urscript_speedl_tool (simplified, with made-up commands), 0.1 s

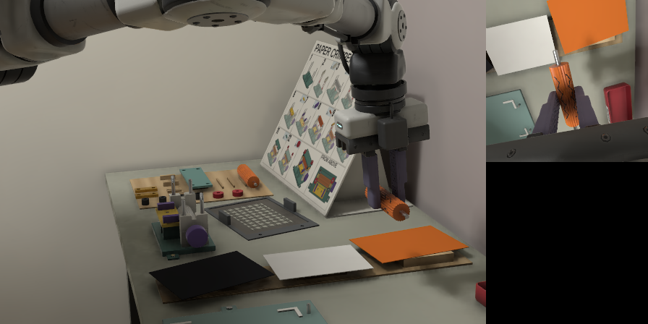R 179 336 1015, 9 100 3, 96 -9 25, 23. Base. Camera 1191, -1 27 96, 100 3 0

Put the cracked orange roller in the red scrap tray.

speedl(in_tool([-0.227, 0.180, 0.018, -0.15, 0.01, -0.01]), a=5)
rq_move(209)
set_base([0.000, 0.000, 0.00])
